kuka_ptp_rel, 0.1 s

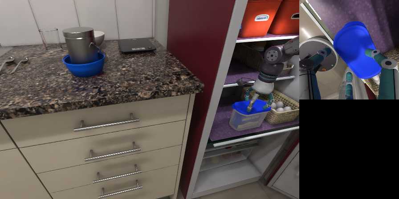R joints -9 53 81 43 71, 505 69 737, 4 0 -100, 46 -89 1, 76, tips 0 -48 124, 37 22 123, -37 21 123. Torso joints 499. Camera 45 652 1162, 80 -20 -56, -24 -97 0

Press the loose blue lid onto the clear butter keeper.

PTP_REL {A1 0.29, A2 -1.30, A3 3.16, A4 -2.52, A5 -4.19}
GRIP(58.2)
SET_thumb({thumb_x 0.0, thumb_y 4.2, thumb_z 0.0})
SET_index({index_x -2.8, index_y -2.2, index_z 0.0})
SET_middle({middle_x 3.6, middle_y -2.1, middle_z 0.0})
